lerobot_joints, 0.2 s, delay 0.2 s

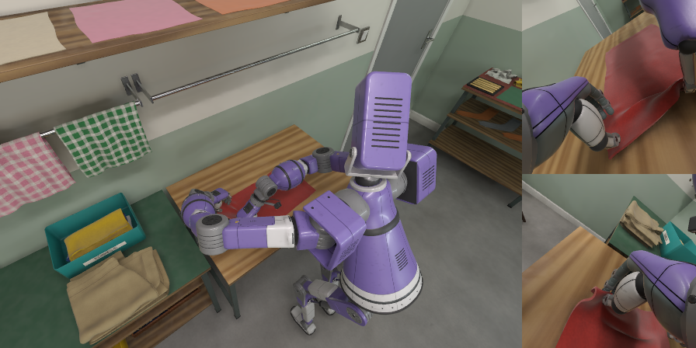R joints 88 -6 -89 82 63 -54 -2, 357 257 50, 0 -1 -100, 0 100 -1, 0, tips 14 43 123, 22 56 126, 5 56 126, -12 49 122. L joints 112 60 -119 77 -31 45 90, 512 288 50, 4 -11 -99, -33 94 -11, 34, tips 14 -23 124, 21 -71 125, 4 -71 125, -13 -72 121. Torso joints 438. Base. Camera -122 562 1052, 52 -40 -75, -59 -81 2
{"right_j1.pos": 87.6, "right_j2.pos": -5.9, "right_j3.pos": -89.2, "right_j4.pos": 82.4, "right_j5.pos": 63.5, "right_j6.pos": -53.6, "right_j7.pos": -2.1, "right_grip.pos": 0, "right_thumb_x.pos": 14.2, "right_thumb_y.pos": 43.3, "right_thumb_z.pos": 122.5, "right_index_x.pos": 21.8, "right_index_y.pos": 55.8, "right_index_z.pos": 126.0, "right_middle_x.pos": 4.6, "right_middle_y.pos": 56.0, "right_middle_z.pos": 125.6, "right_ring_x.pos": -12.2, "right_ring_y.pos": 49.4, "right_ring_z.pos": 122.1, "left_j1.pos": 111.8, "left_j2.pos": 60.4, "left_j3.pos": -118.7, "left_j4.pos": 77.2, "left_j5.pos": -30.7, "left_j6.pos": 44.7, "left_j7.pos": 89.9, "left_grip.pos": 35, "left_thumb_x.pos": 14.5, "left_thumb_y.pos": -22.7, "left_thumb_z.pos": 123.7, "left_index_x.pos": 21.3, "left_index_y.pos": -71.2, "left_index_z.pos": 125.2, "left_middle_x.pos": 3.9, "left_middle_y.pos": -71.5, "left_middle_z.pos": 124.9, "left_ring_x.pos": -12.6, "left_ring_y.pos": -71.9, "left_ring_z.pos": 121.2, "t1.pos": 438.4, "forward.pos": 0.0, "left.pos": 0.0, "turn_left.pos": 0.0}

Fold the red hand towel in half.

{"right_j1.pos": 87.6, "right_j2.pos": -5.9, "right_j3.pos": -89.2, "right_j4.pos": 82.4, "right_j5.pos": 63.4, "right_j6.pos": -53.7, "right_j7.pos": -2.0, "right_grip.pos": 0, "right_thumb_x.pos": 20.3, "right_thumb_y.pos": 75.0, "right_thumb_z.pos": 104.2, "right_index_x.pos": 19.2, "right_index_y.pos": 32.0, "right_index_z.pos": 114.4, "right_middle_x.pos": 5.0, "right_middle_y.pos": 43.7, "right_middle_z.pos": 119.3, "right_ring_x.pos": -12.2, "right_ring_y.pos": 49.5, "right_ring_z.pos": 122.0, "left_j1.pos": 113.2, "left_j2.pos": 62.9, "left_j3.pos": -120.4, "left_j4.pos": 81.1, "left_j5.pos": -32.3, "left_j6.pos": 39.6, "left_j7.pos": 94.7, "left_grip.pos": 48, "left_thumb_x.pos": 15.5, "left_thumb_y.pos": -15.9, "left_thumb_z.pos": 123.7, "left_index_x.pos": 21.3, "left_index_y.pos": -77.0, "left_index_z.pos": 125.2, "left_middle_x.pos": 3.8, "left_middle_y.pos": -77.2, "left_middle_z.pos": 124.9, "left_ring_x.pos": -12.6, "left_ring_y.pos": -77.6, "left_ring_z.pos": 121.2, "t1.pos": 438.4, "forward.pos": -0.2, "left.pos": 0.2, "turn_left.pos": 0.0}
